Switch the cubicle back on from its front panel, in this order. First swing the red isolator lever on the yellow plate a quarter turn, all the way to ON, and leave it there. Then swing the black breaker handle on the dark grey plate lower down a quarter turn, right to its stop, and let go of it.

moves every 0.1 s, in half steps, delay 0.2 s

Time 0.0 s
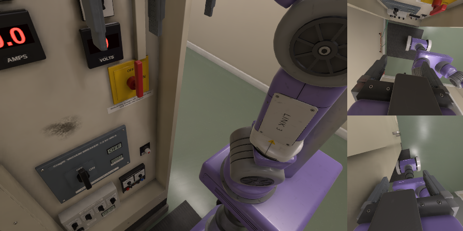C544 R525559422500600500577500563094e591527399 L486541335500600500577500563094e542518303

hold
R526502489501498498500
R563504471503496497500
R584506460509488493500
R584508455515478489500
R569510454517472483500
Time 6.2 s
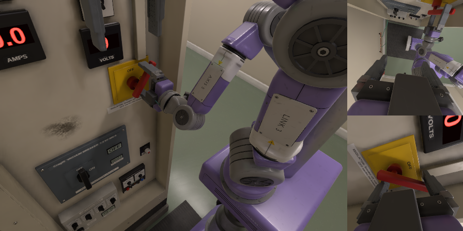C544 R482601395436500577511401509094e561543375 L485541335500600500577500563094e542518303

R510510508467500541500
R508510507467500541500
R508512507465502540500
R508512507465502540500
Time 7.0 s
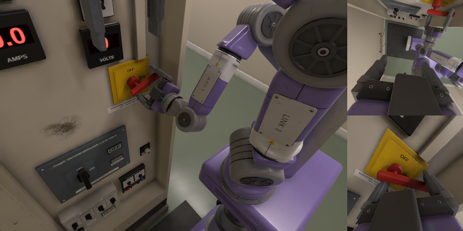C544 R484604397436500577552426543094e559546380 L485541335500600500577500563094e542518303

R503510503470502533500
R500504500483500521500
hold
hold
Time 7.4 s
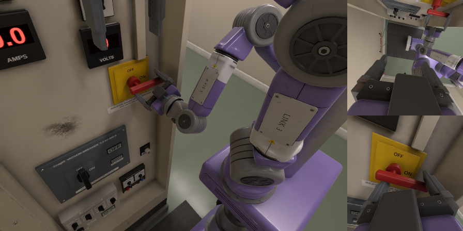C544 R485607398437500578567451555094e558548383 L486541335500600500577500563094e542518303

hold
R509500488503500497500 L471534487506494496500
R518500475509500488500 L442568471511488494500
R528500461509500488500 L434582466516484491500
R534500455505496493500 L439584470518482492500
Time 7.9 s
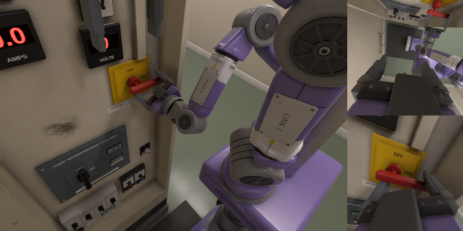C544 R486607397437500578567449554094e558548382 L483544335501600501576498565094e542518302

R535500464501484496500 L443588476518482492500
R531500476499472497500 L445590481518480492500
R528502479497466497500 L448592484519478490500
R526502478495464496500 L452594486521476489500
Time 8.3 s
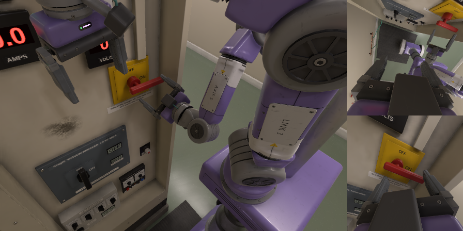C544 R492607388433501574560442555094e560545379 L470562328507599515567484573094e537520302

R526502476497462497500 L455596489524476488500
R526502478497466497500 L458596492524476488500
R518502488499480497500 L461596496524474488500
L465592497524472488500
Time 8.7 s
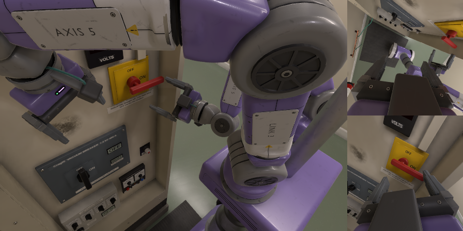C544 R498607383415504553542443571094e566539383 L459583325512594532551467579094e527523301

R498500499500498500500 L470590499524474488500
R498500499 L471586502524474488500
L475582503524474488500
L478578507526474489500
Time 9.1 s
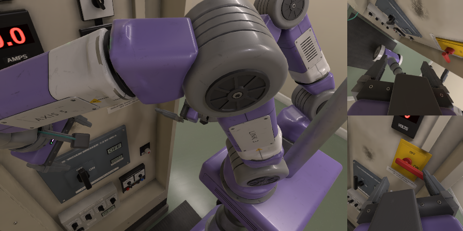C544 R500607382411505545534443575094e569537385 L451604325513585551531448579094e515529299

L480576507526474489500e456542474
L482574508524472488500
L484572509524472488500
L485570511524474488500
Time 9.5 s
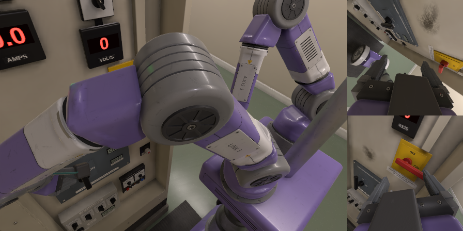C544 R501607382411505545534443575094e569537385 L446621326509573568510431572094e504538295

L485568511524474488500
L487564512525474486500
L489562511525474486500
L489560511524474488500
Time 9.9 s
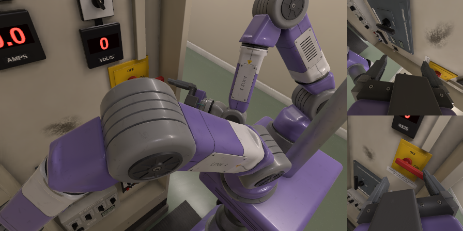C544 R500607382411505545534443575094e568537385 L443636328501558581489419558094e495549290

L490560513524474488500
L490558513524474488500
L490554513524474488500
L493552512525474486500
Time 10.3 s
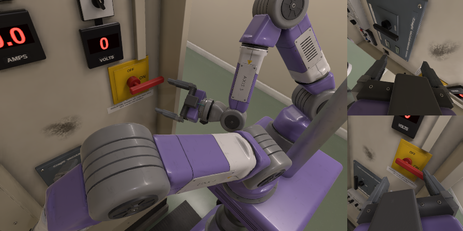C544 R500607382411505545534443575094e568537385 L440650331489543590471412538094e489563285

L495552513527474487500
L495552513524472488500
L494550515524472488500
L497548514525474486500
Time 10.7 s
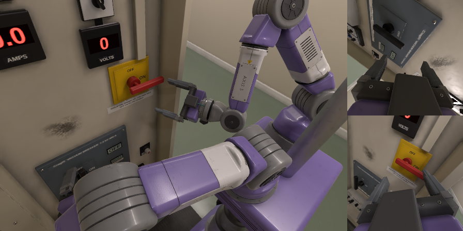C544 R500607382411505545534443575094e568537385 L439660334477529593458411518094e486578280

L497546514525474486500
L499544515524474488500
L499544515524474488500
L499542513524474488500
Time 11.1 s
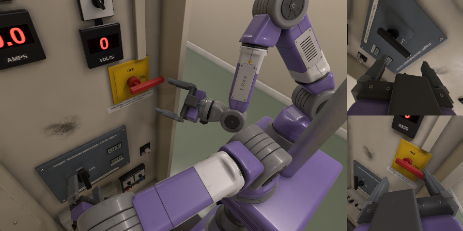C544 R500607382411505545534443575094e568537385 L438672337458514590447416488094e485593276

L499540513522474487500
L500534511520476488500
L501522509514486492500
L500510504508494497500
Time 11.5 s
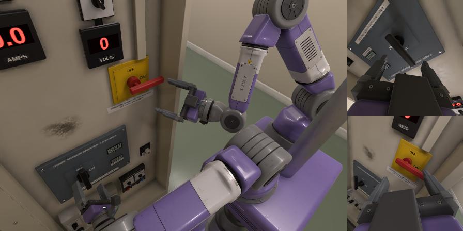C544 R500607382411505545534443575094e568537385 L438681340442503582444426463094e487608274

hold
hold
hold
L478504524493500508500
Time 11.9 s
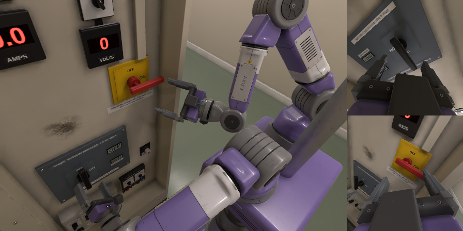C544 R500607382411505545534443575094e568537385 L438684341437500577444431454094e488614274

L459506544485500518500
L458504548480500524500
L469502535477500527500
L488500519476500529500
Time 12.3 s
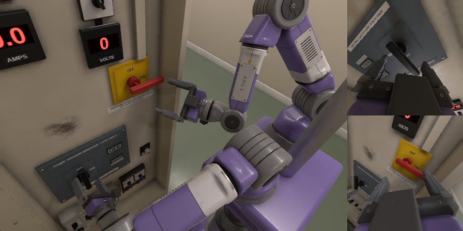C544 R500607382411505545534443575094e568537385 L432685347437500578451423460094e486616278

L501500509476500529500
L508500507473500530500
L510502508468500537500
L512502509464500542500
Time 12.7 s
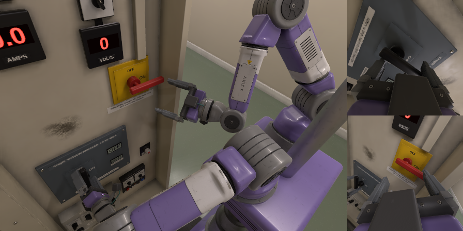C544 R500607382411505545534443575094e568537385 L429685351437500577465411471094e485617282

L512504509462500543500
L512504509461500545500
L512506509462500543500
L510506508464500542500
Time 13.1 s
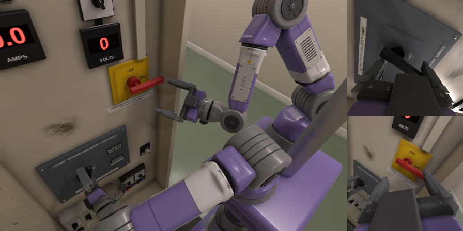C544 R500607382411505545534443575094e568537385 L431686352436500577487402488094e484617282

L510508508465500540500
L510508508465500540500
L508508507466500538500
L508510507468500539500
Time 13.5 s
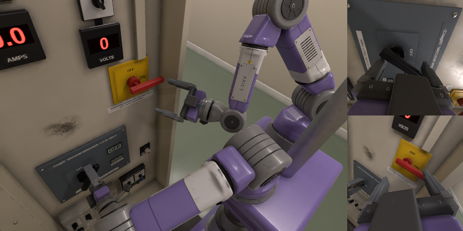C544 R500607382411505545534443575094e568537385 L433687354436500577512401509094e484617283

L508510507468500539500
L507510505468500537500
L507510505468500537500
L507512505468500539500
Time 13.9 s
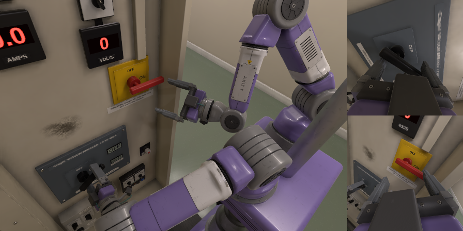C544 R500607382411505545534443575094e568537385 L434688355436499577534410528094e484619285

L505512504468500539500
L505512504468500537500
L503512503468500537500
L503512503468500537500
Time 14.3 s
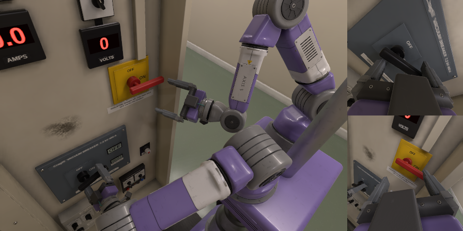C544 R500607382411505545534443575094e568537385 L435690355436499577553427543094e484620286

L501510503473500532500
L500504500484500519500
hold
L501500498
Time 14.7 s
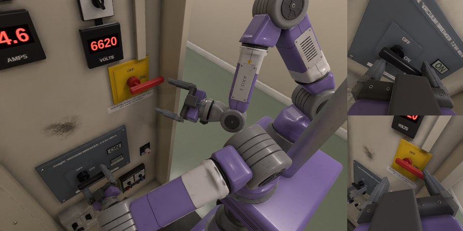C544 R500607382411505545534443575094e568537385 L435693356437500577567451555094e483622288

hold
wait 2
L510500487503500497500
L521500474509500488500
L540500453509500488500
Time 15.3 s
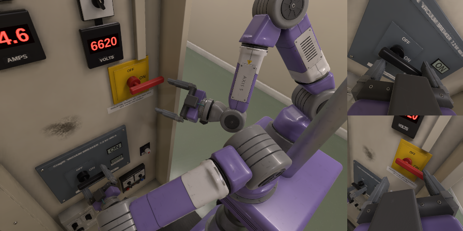C544 R500607382411505545534443575094e568537385 L435693356437500577567450555094e483622288

L552500437505500493500
L560500427
L560500429
L538500457
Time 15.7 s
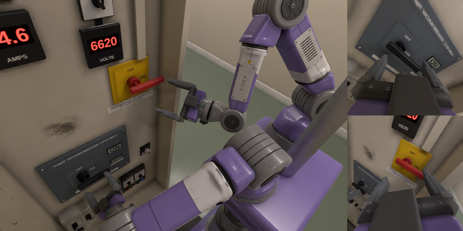C544 R500607382411505545534443575094e568537385 L443693346436501577563442552094e486620281

L514500486
hold
hold
hold
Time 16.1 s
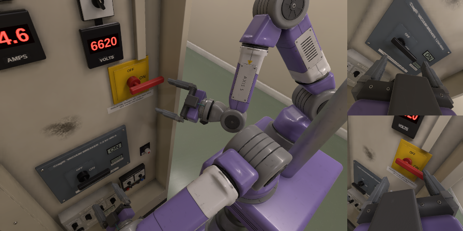C544 R501607382411505545534443575094e568537385 L451693336437500577563443552094e489619275

hold
hold
hold
hold
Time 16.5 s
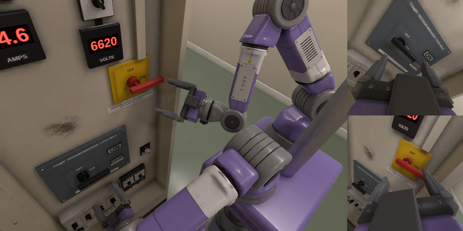C544 R501607382411505545534443575094e568537385 L451693336437500577563443552094e489619275

hold
hold
hold
hold
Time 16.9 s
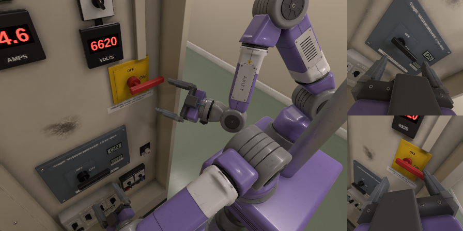C544 R500607382411505545534443575094e568537385 L451693336437500577563443552094e489619275

hold
hold
hold
hold
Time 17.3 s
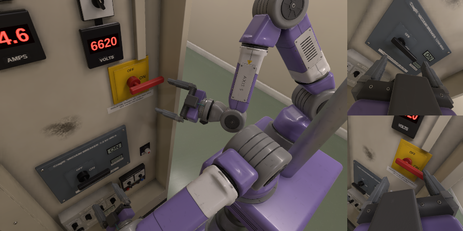C544 R500607382411505545534443575094e568537385 L451693336437500577563443552094e489619275

done
